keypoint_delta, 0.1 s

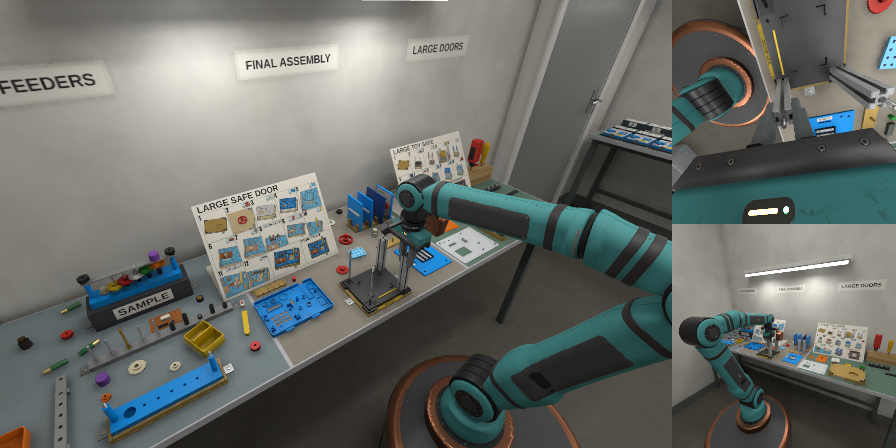R 212 639 755, 0 100 0, -56 0 83, 21. Base. Camera 771, 1 56 83, 100 -1 0

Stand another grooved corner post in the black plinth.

R500503500489499517512499482
